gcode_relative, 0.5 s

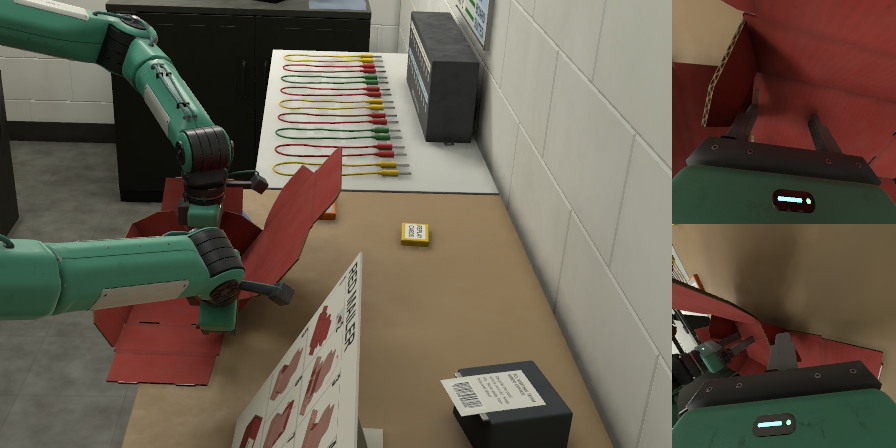R 633 -108 58, 5 66 -75, -3 -75 -66, 0. L 577 127 15, 0 0 -100, 0 -100 0, 75. Base. Camera 736 -1268 773, 4 90 -44, 100 -2 4

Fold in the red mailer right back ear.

T1 G91 G1 X-2.4 Y75.6 Z0.8 A-9.7 B-12.6 C-7.7 S0.0
T2 G91 G1 X0.2 Y0.3 Z-0.1 A0.0 B0.0 C0.0 S75.2
